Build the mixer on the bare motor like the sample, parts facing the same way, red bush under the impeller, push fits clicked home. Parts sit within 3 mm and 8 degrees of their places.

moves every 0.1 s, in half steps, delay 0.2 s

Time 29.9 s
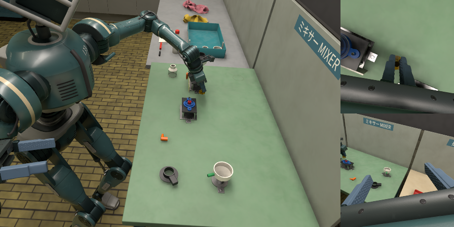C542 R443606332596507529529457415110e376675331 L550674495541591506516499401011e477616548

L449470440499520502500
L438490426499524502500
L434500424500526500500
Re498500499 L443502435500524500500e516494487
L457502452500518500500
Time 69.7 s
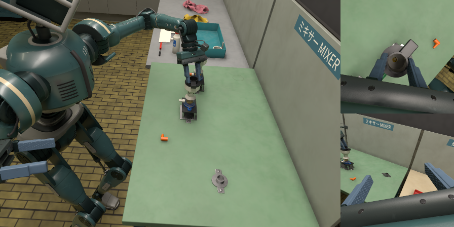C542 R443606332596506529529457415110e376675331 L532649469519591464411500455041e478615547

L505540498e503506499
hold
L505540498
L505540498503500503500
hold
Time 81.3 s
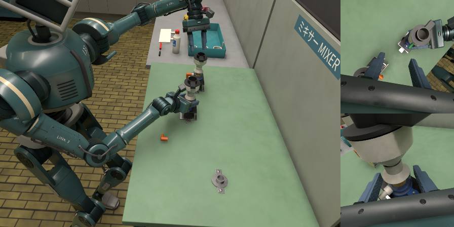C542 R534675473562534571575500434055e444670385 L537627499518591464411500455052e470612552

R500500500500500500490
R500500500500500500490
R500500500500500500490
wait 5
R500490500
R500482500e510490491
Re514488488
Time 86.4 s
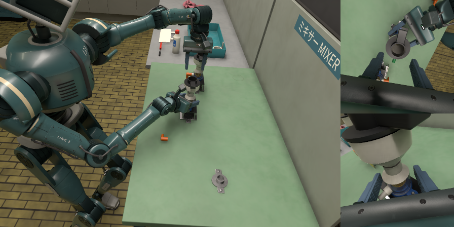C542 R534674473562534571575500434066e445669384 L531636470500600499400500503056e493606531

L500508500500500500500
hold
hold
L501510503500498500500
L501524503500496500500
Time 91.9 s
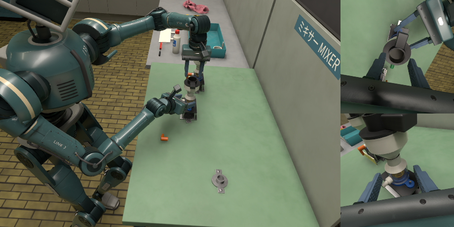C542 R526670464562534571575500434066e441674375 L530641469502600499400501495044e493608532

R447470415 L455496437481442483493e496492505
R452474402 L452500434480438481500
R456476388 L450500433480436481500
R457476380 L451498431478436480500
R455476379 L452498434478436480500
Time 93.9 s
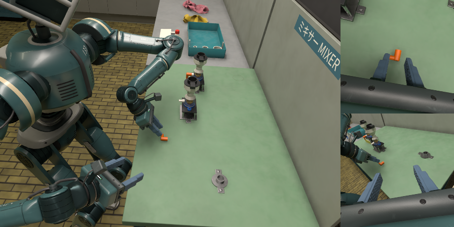C542 R479644346562535571575500434066e372638307 L499683426558582498497500400032e508621488

R487492458
R494496478
hold
R501500498
hold
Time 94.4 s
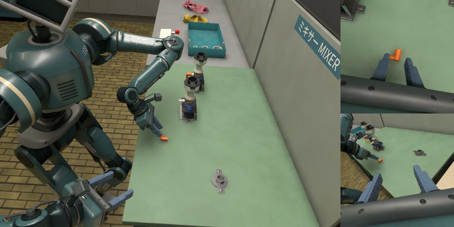C542 R476642339562534571575500434066e369637307 L499683426557582498497500400032e508621488

L502502501
L506508500
L513518499
L523530497
L528538495
L526536496
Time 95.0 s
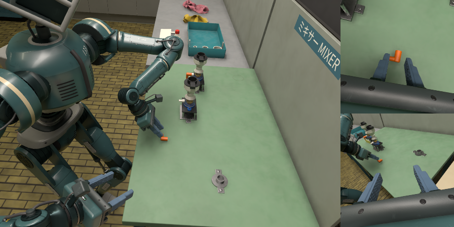C542 R477642339562534571575500434066e369637307 L502687426557582498497500400032e508623489

L520530498
L516522498
L512516498
L506508500
hold
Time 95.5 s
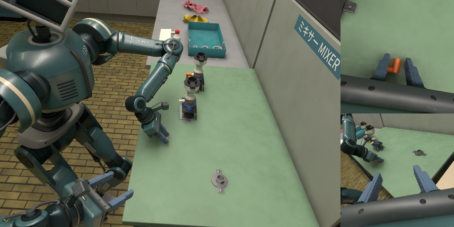C542 R477642339562534571575500434066e369637307 L507693425557582498497500400032e508626490

hold
L498498499
L494492498500500500468
L494490498
hold
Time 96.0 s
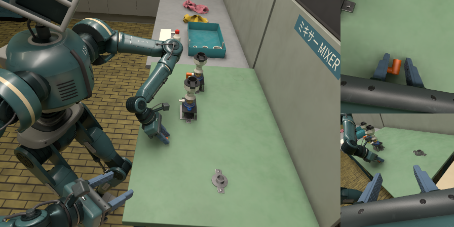C542 R477642339562534571575500434066e369637307 L507693425557582498497500400022e508626490

hold
hold
hold
L498486499
L498468499e505474504
L498444504498504506500
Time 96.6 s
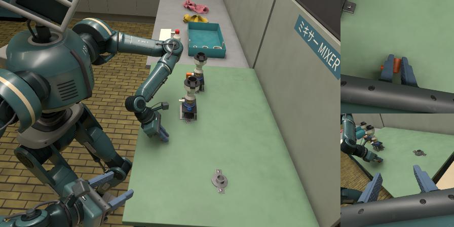C542 R477642339562534571575500434066e369637307 L506691425557582498497500400015e508625490

L499428508494506515500
L496408516489512532500
L490396524482520547500
L486386529476526557500
L485380531472528562500
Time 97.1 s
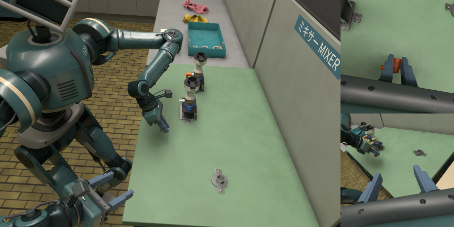C542 R477642338562534571575500434066e369637307 L505671428539591487489490401015e506613506

L485374531469528563500e450480603
L484376532467526562500e456486573
L483390534463522558500
L487406536455516555500
L490426539447508549500
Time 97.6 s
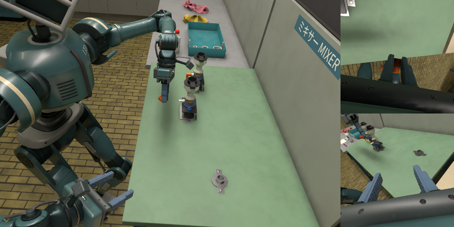C542 R477642339562534571575500434066e369637307 L501643435488591460481458411015e493609531

L494446541443500543500
L497460542439490537500
L500472546437480532500
L503488549439468522500
L509504551448456511500
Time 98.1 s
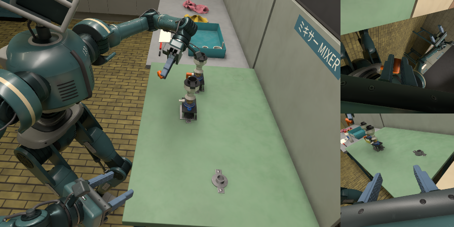C542 R477642339562534571575500434066e369637307 L499626446460549423503417445015e475616549

L513526556454446500500
L515548558464442493500
L516582559480440485500
L516606555499442478500e415492516
L515616552508446475500e435512510
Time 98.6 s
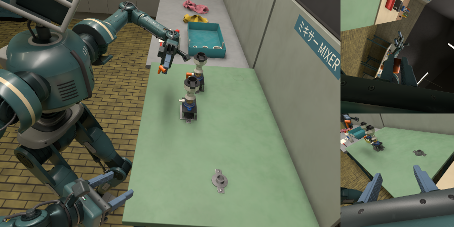C542 R477642339562534571575500434066e369637307 L502633460499510400519402490015e444610562

Re500498500 L514618549511448474500e446532505
Re500500500 L516614544514454478500e460552503
L519606532512462481500e474564500
L521586517509474489500e502554496
L523562503507486494500e521536496
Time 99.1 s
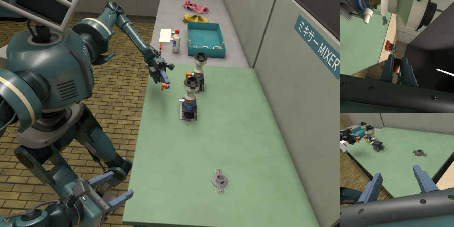C542 R477642339562534571575500434066e369637307 L507664473548511413502401489015e431620563

L522542494504494495500e556502495
L523534492502496496500e578480494
L524532490503496499500e583478489
L518520493e557488489
Le529494493
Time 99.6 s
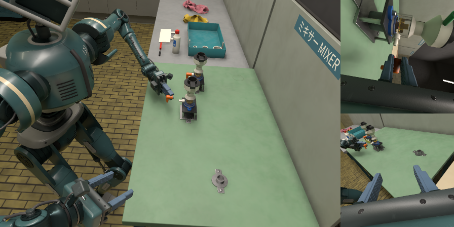C542 R477642339562534571575500434066e369637307 L513676472556512418500401486015e445621561

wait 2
L500500500
hold
L503500499
L512496497498500499500
L520494493
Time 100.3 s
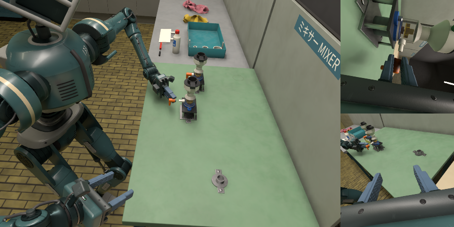C542 R477642339562534571575500434066e369637307 L514677472556512418500401485015e449620561

L524494495498502499500
L522498499
L522500500
L522500499
L522498499500498500500
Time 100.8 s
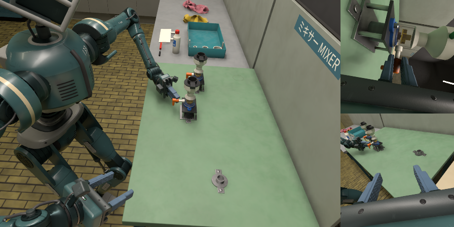C542 R477642339562534571575500434066e369637307 L519676471555511417499401486015e454620559

L518498499
L511500500
hold
hold
L504500502
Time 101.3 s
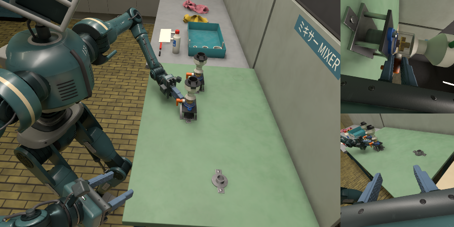C542 R476642339562534571575500434066e369637307 L523676471555511417499401487015e457619558

L502500501500498500510e504496502
L502500501500500500507e504496500
L500500500500500500500e504498502
Le502498501
hold
hold
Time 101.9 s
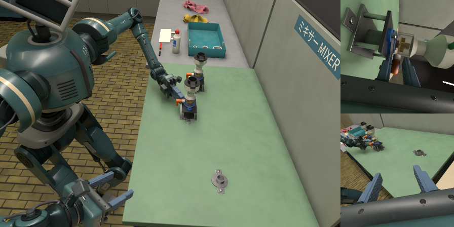C542 R477642339562534571575500434066e369637307 L523676471555511417499401487022e457619558

hold
L500500511
L499500523
L492498534
Re500502500 L486494539500500500538e465488511
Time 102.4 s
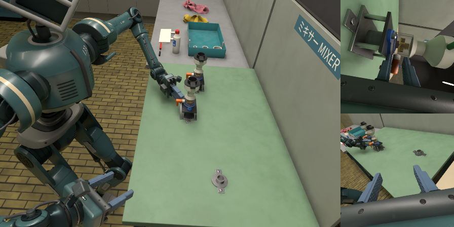C542 R477642339562534571575500434066e369637307 L523676474556511418499401487022e456618559

L473488549e452478517
Re500500500 L456478557e435468516
L445452557
L439434552
L443428543
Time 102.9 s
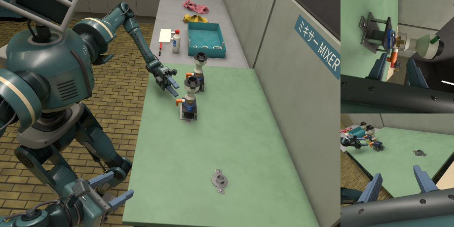C542 R477642339562534571575500434066e369637307 L514671486556511418499401486051e440612562

L450436535
L466452525
L479470515
L491484507
hold
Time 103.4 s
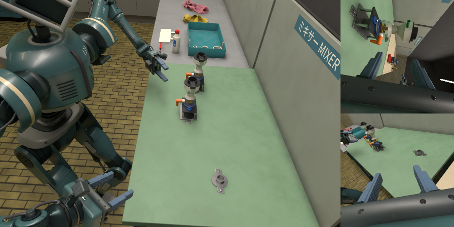C542 R477642339562534571575500434066e369637307 L502656494556511418499401486060e421599561

L500500500
hold
hold
hold
hold
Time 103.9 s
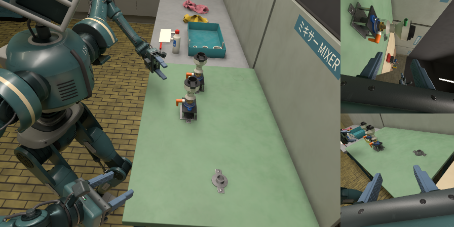C542 R477642339562534571575500434066e369637307 L502656495556511418499401487060e421598560

hold
hold
hold
hold
hold
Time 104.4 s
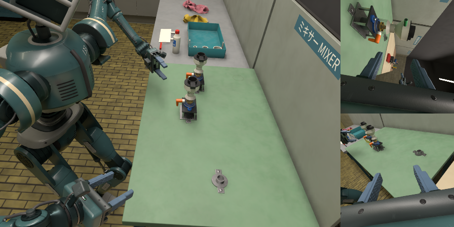C542 R477642339562534571575500434066e369637307 L502656495556511418499401487060e421598560

done
